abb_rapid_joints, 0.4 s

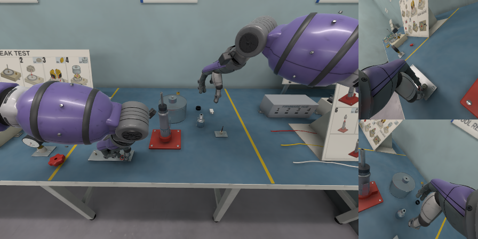R joints 131 38 -88 86 82 -62 21, 646 -108 164, 0 0 -100, 87 49 0, 62, tips 15 8 125, 24 85 126, 6 85 126, -10 40 66. L joints 132 37 -114 116 69 -103 152, 480 197 21, 0 0 -100, -30 -95 0, 7, tips 15 -29 124, 16 -58 126, 7 -44 70, -10 -40 62. Torso joints 305. Base. Head 0 40. Camera 203 0 416, 77 0 -64, 0 -100 0
T_ROB_R: MoveAbsJ [130.8,38.4,-87.7,85.5,82.2,-61.6,20.9], vmax, fine, tool0;
T_ROB_R: g_MoveTo 62.0;
T_ROB_R: Set_thumb [15.2,8.0,124.8];
T_ROB_R: Set_index [23.8,84.9,125.7];
T_ROB_R: Set_middle [5.9,85.0,125.6];
T_ROB_R: Set_ring [-10.0,40.3,65.8];
T_ROB_L: MoveAbsJ [131.9,37.4,-113.7,116.4,69.2,-102.9,151.7], vmax, fine, tool0;
T_ROB_L: g_MoveTo 6.7;
T_ROB_L: Set_thumb [14.8,-29.2,124.4];
T_ROB_L: Set_index [15.7,-58.1,125.7];
T_ROB_L: Set_middle [6.6,-43.8,70.4];
T_ROB_L: Set_ring [-9.7,-40.2,62.0];
Set_torso [305.1];
Set_base [0.0,0.0,0.0];
Set_head [0.1,40.1];

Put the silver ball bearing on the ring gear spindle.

T_ROB_R: g_MoveTo 61.7;
T_ROB_R: Set_thumb [15.3,7.6,124.8];
T_ROB_R: Set_index [23.8,85.1,125.7];
T_ROB_R: Set_ring [-10.0,40.5,65.7];
T_ROB_L: MoveAbsJ [132.6,37.7,-113.0,116.8,70.0,-103.6,151.2], vmax, fine, tool0;
T_ROB_L: g_MoveTo 0.0;
T_ROB_L: Set_thumb [15.4,-36.7,122.6];
T_ROB_L: Set_index [16.7,-50.2,123.4];
T_ROB_L: Set_middle [6.6,-43.8,66.9];
T_ROB_L: Set_ring [-9.7,-40.2,58.5];
Set_base [-0.2,-0.2,0.0];
Set_head [0.0,40.0];
